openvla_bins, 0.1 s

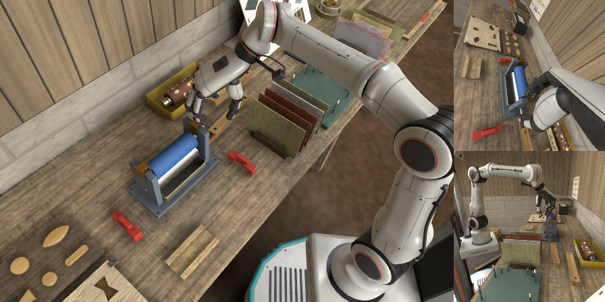R -28 -95 921, -2 59 81, -97 18 -15, 52, tips 21 30 177, 34 103 179, 9 104 178, -14 57 94, -31 55 84. Base. Camera 915, 5 -58 -82

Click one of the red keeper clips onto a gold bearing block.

133 130 129 128 135 139 154 128 124 128 128 133 128 128 132 128 128 128 128 128 128 128 128 128 128
